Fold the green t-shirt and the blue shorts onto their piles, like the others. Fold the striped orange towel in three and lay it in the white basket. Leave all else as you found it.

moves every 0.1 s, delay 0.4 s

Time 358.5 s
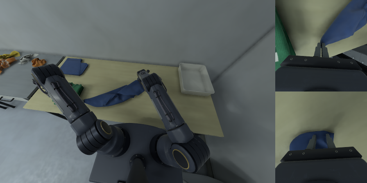C559 R519703397515596523584500446033e520599321 L378689339544590508587461470003e402578317 E508558

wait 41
R501500498500500500490
hold
hold
hold
hold
hold
R502501499500500500493
hold
R501501498500500500497
R501501498500500500491
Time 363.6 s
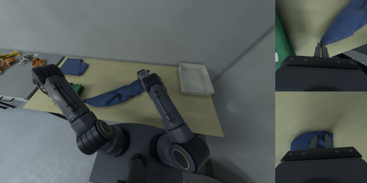C559 R519703397515596523584500446024e520599321 L378689339544590508587460470003e402578317 E508558

hold
hold
R502501498500500500495
R502501498500500500495
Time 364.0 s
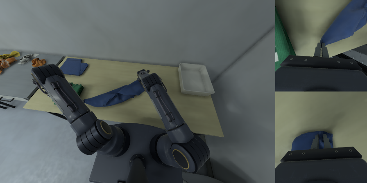C559 R519703397515596524584500446010e520599321 L378689340544590508587461470003e402578317 E508558

hold
hold
hold
hold
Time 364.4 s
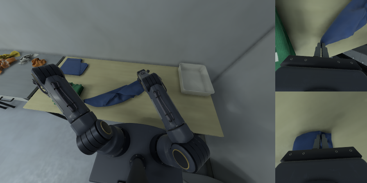C559 R519703397515596524584500446005e520598321 L378689340544590508587460470003e402578317 E508558

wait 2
R503494497 L503493501
R504484495500498500500 L506486502
R505471493500497501500 L509477503
R507463491500496502500 L510472503
R508459490500496502500 L512469504501499500500
R509461489500496501490 L512469504
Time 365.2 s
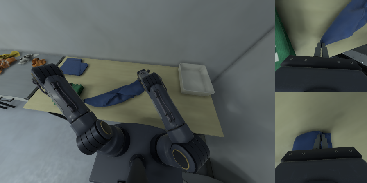C559 R520700396515596524585500447003e520595320 L379687340543590508587461470003e404576316 E508558

R510461489501496501500 L512469504
R511462488501496501500 L513469504501500500500
R512461488500496502500 L514468504
R512462487500496502500 L514468504e514480492
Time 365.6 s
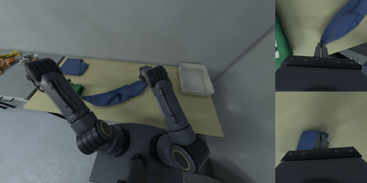C559 R522685392511596525587503452003e524579317 L383675342543590509587461471003e408566313 E508558

R513462487500496501500 L514468504501500499500e514482492
R512463486500496501500 L514468504
R513462486501496501500 L514468503
R514463486501496502500 L514467504501499500500
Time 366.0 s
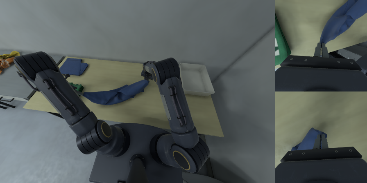C559 R527669388507596527590505457003e530564310 L388662344543590510587461471003e414557309 E508558

R515464485501496502500 L514467503
R516465485501496502500 L515468503501499500500
R517465484501495502500 L515468504502500500500
R517466483501495502500 L515468504502500500500
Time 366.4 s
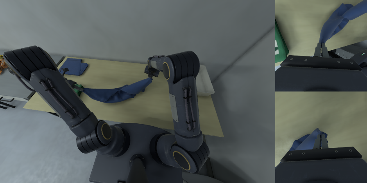C559 R532654382504596528592508462003e538552302 L394649346544589512587461470003e420549303 E508558

R518467483501496502500 L515468503
R519467483501496502500 L515468503501499500500
R520467482501496502500 L516468503502499499500
R519468481501496502500 L516468503502499499500
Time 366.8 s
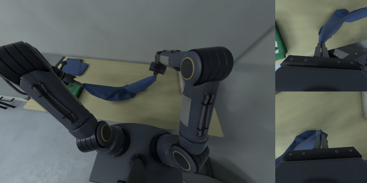C559 R538639376499595530594511469003e548542292 L400636348543589514588462470003e424542295 E508558

R519468482501496502500 L516468503
R520468482501496502500 L515468503501500500500
R520468482501496502500 L516468503502500500500
R519468481502495502500 L515469503502499500500
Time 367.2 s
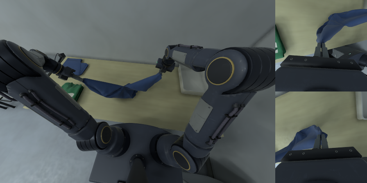C559 R546626369494595531596514474003e558535280 L406623350544588516588462471003e426537286 E508558

R518467481502495502500 L515468503
R518466482501495502500 L516467503502499500500
R518466483501496503500 L516467503
R517466483502496503500 L515467504502499499500
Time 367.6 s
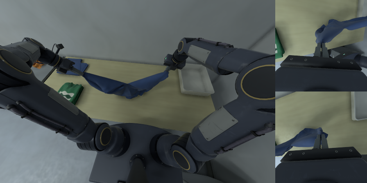C559 R554613362489594533597518481003e567532268 L412610352544588518588462471003e427534278 E508558

R516465482502496503500 L515466504502499499500
R516466482502496502500 L515467503502499500500
R516464483502496502500 L515467504502499500500
R515465483502496502500 L515467504502499500500
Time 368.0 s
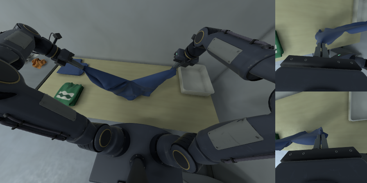C559 R561599355484593534597522487003e574531257 L419596354544588520588463471003e427533272 E508558

R515465483503496503500 L514467504503499499500
R515465483503496503500 L514467504
R514465483503496503500 L515467503502499500500
R512465484502495503500 L515468504503499500500
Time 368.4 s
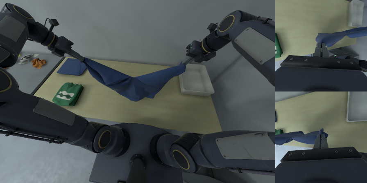C559 R567584348479591536597525493003e579532248 L425583356544587523588463471003e426533269 E508558

R510471486502496503500 L511473503
R507479489502497502500 L508480502502499499500
R504489494 L504490501
R501495497
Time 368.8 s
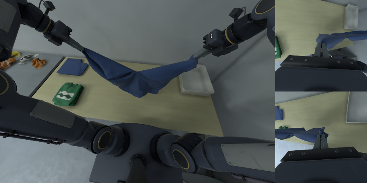C559 R573570341473588538596530500003e582533242 L431569358544586527589464471003e426533268 E508558

hold
hold
E500499
L500498498 E493491
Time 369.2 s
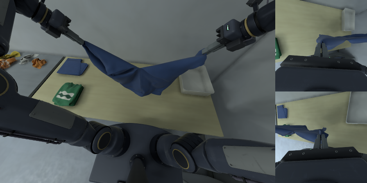C559 R575564339470587539595531503003e582533241 L433564359544585528588463471003e427533269 E508558

E482478
E477473
E482479
hold
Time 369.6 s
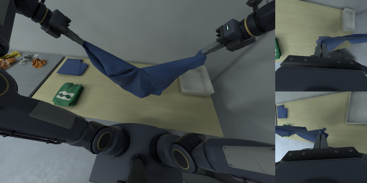C558 R574564339470587539595531503003e582533241 L433564358544585528589463472003e426533268 E508558

hold
hold
hold
hold
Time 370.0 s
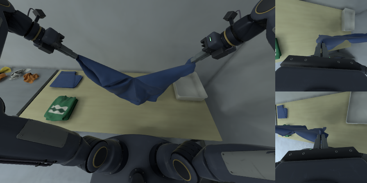C553 R565566343467587536594531511003e581535246 L423566351542585532591463479003e424535261 E503552

hold
hold
hold
hold
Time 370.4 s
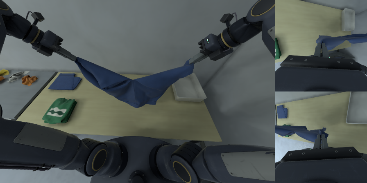C553 R565566343467587536594531511003e581535246 L422566351542585532591463479003e424535260 E503552

hold
hold
hold
hold
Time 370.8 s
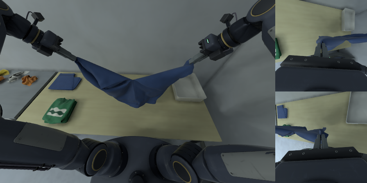C553 R565566343467587536594531511003e581535246 L422566351542585532591463479003e424535260 E503552

hold
hold
hold
hold
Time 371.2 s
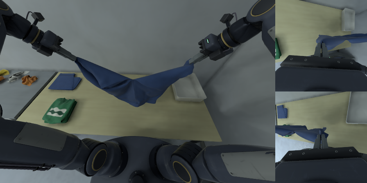C553 R565566343467587536594531511003e581535246 L422566351542585532591463479003e424535260 E503552

hold
hold
hold
hold
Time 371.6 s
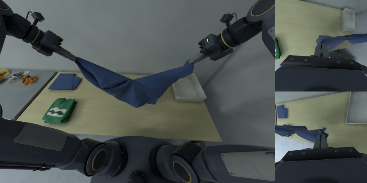C553 R565566343467587536594531511003e581535246 L422566351542585532591463479003e424535260 E503552

hold
hold
hold
hold
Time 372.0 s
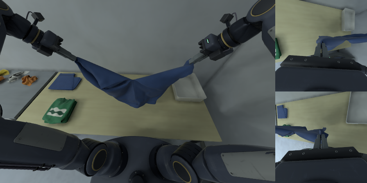C553 R565566343467587536594531511003e581535246 L422566351542585532591463479003e424535260 E503552

hold
hold
hold
hold
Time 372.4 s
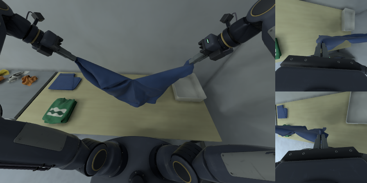C553 R565566343467587536594531511003e581535246 L422566351542585532591463479003e424535260 E503552

hold
hold
hold
hold
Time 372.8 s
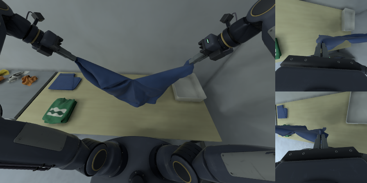C553 R565566343467587536594531511003e581535246 L422566351542585532591463479003e424535260 E503552

hold
hold
hold
hold
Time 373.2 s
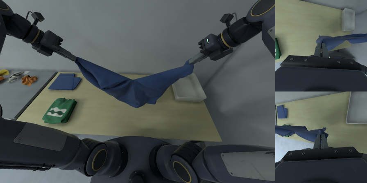C553 R565566343467587536594531511003e581535246 L422566351542585532591463479003e424535260 E503552

hold
hold
hold
hold
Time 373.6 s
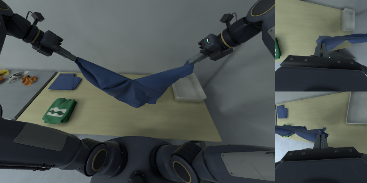C553 R565566343467587536594531511003e581535246 L422566351542585532591463479003e424535260 E503552

hold
hold
hold
hold
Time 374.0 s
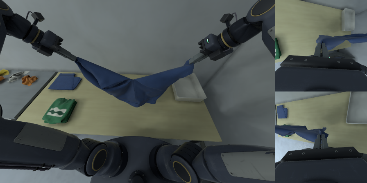C553 R565566343467587536594531511003e581535246 L422566351542585532591463479003e424535260 E503552

hold
hold
hold
hold
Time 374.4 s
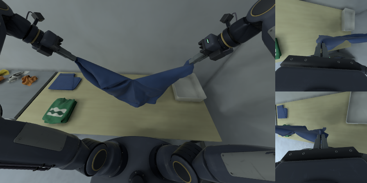C553 R565566343467587536594531511003e581535246 L422566351542585532591463479003e424535260 E503552

hold
hold
hold
hold
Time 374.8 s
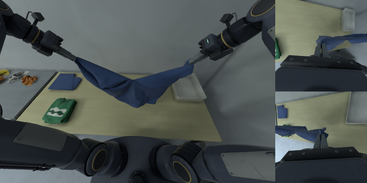C553 R565566343467587536594531511003e581535246 L422566351542585532591463479003e424535260 E503552

hold
B501501500
B504508500
B509521500
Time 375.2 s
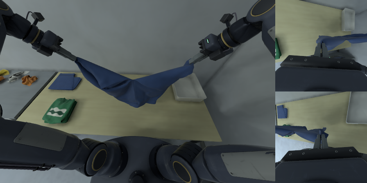C553 R565566343467587536594531511003e581535246 L422566351542585532591463479003e424535260 E503552

B515535500
L494501501500500500500 B520546500
B523552500
B524554500
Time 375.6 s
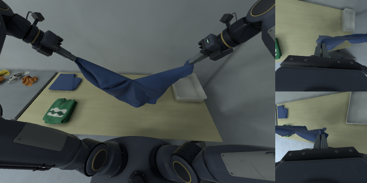C552 R564566343466587536594532511003e579535247 L422566351541585532591464479003e422535261 E503552

B523552500
B519543500
B515534500
B509520500
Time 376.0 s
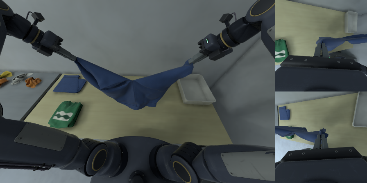C553 R565566343467587536594531511003e581535246 L422566351541585532591464479003e424535261 E503552

hold
hold
hold
hold
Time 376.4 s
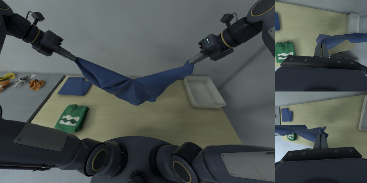C553 R565566343467587536594531511003e583535245 L423567351542585532591463479003e425535260 E503552

hold
hold
hold
hold
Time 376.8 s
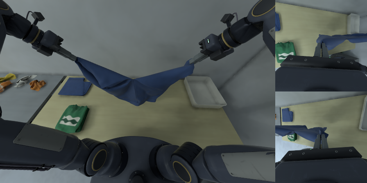C553 R565566343467587536594531511003e581535246 L422566351541585532591464479003e423535261 E503552

hold
hold
hold
hold
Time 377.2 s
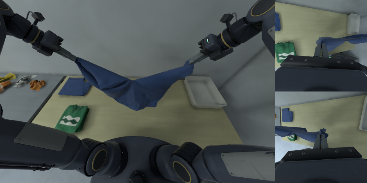C553 R565566343467587536594531511003e581535246 L422566351541585532591464479003e424535261 E503552

L500499498
hold
hold
hold
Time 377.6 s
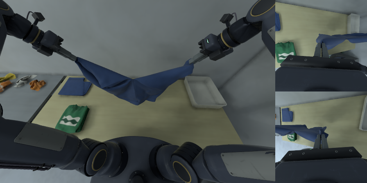C553 R565566343467587536594531511003e581535246 L422566351541585532591464479003e424535260 E503552

hold
hold
hold
hold
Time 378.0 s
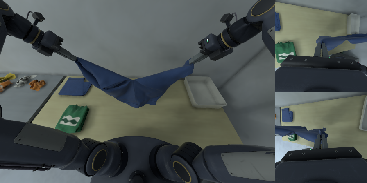C553 R565566343467587536594531511003e581535246 L422566351541585532591464479003e424535260 E503552

hold
hold
hold
hold
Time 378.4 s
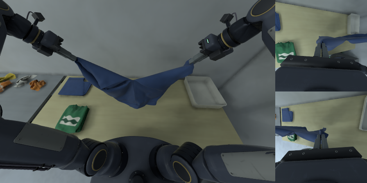C553 R565566343467587536594531511003e581535246 L422566351541585532591464479003e424535260 E503552

hold
hold
hold
hold
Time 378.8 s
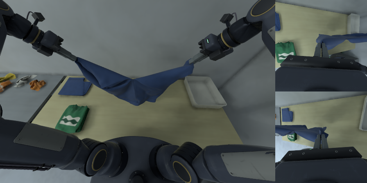C553 R565566343467587536594531511003e581535246 L422566351541585532591464479003e424535260 E503552

hold
hold
hold
hold
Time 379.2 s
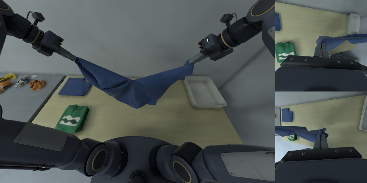C553 R565566343467587536594531511003e581535246 L422566351541585532591464479003e424535260 E503552

hold
hold
hold
hold
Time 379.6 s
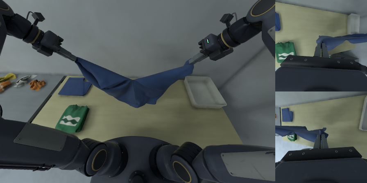C553 R565566343467587536594531511003e581535246 L422566351541585532591464479003e424535260 E503552

hold
hold
hold
hold
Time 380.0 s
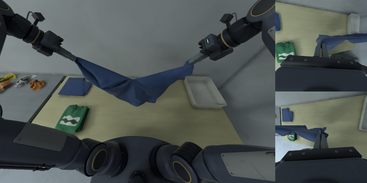C553 R565566343467587536594531511003e581535246 L422566351541585532591464479003e424535260 E503552

hold
hold
hold
hold
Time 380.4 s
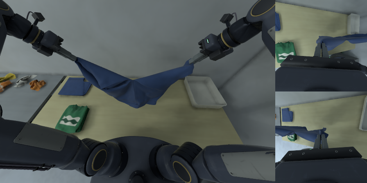C553 R565566343467587536594531511003e581535246 L422566351541585532591464479003e424535260 E503552

hold
R500500499 L500499500
R502502504501500500500 L501501504
R504504509502501500500 L503504509502499500500
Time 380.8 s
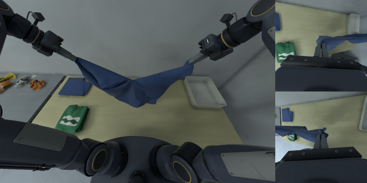C553 R565566343467587536594531511003e581535246 L422566351541585532591464479003e424535260 E503552

R506507516503501500500 L505508516503499501500
R507510520504501499500 L508510520504498501500
R509511523504502499500 L508511523504498501500
R508511523504502499500 L508510523505498501500
